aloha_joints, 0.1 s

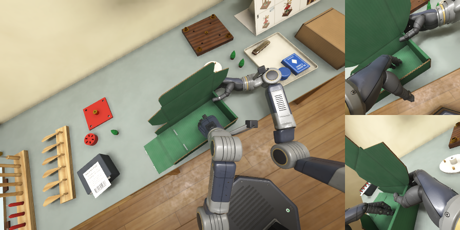R joints 3 41 30 65 61 -87 4, 616 -154 870, -4 98 -20, 100 4 0, 29, tips 27 29 122, 21 72 125, 4 73 124, -12 74 122, -28 76 109. L joints -16 47 -24 88 12 -99 35, 502 -75 841, -13 -15 -98, -97 21 10, 96, tips 15 13 123, 21 -106 124, 4 -106 125, -14 -102 123, -28 -104 102. Torso joints 440. Base. Camera 413 84 1484, 38 -9 -92, -62 -77 -18
[-0.277, 0.826, -0.416, 1.540, 0.209, -1.735, 0.609, 1.00, 0.015, 0.013, 0.123, 0.021, -0.106, 0.124, 0.004, -0.106, 0.125, -0.014, -0.102, 0.123, -0.028, -0.104, 0.102, 0.057, 0.709, 0.516, 1.134, 1.064, -1.521, 0.078, 0.30, 0.027, 0.029, 0.122, 0.021, 0.072, 0.125, 0.004, 0.073, 0.124, -0.012, 0.074, 0.122, -0.028, 0.076, 0.109, 0.440, 0.000, 0.000, 0.000]

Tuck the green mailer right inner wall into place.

[-0.208, 0.873, -0.428, 1.517, 0.266, -1.829, 0.427, 1.00, 0.015, 0.012, 0.123, 0.021, -0.105, 0.124, 0.004, -0.106, 0.125, -0.013, -0.106, 0.122, -0.028, -0.104, 0.102, 0.057, 0.702, 0.522, 1.121, 1.072, -1.518, 0.050, 0.00, 0.019, 0.049, 0.115, 0.020, 0.054, 0.121, 0.004, 0.061, 0.122, -0.012, 0.069, 0.121, -0.028, 0.069, 0.109, 0.440, 0.000, 0.000, 0.000]
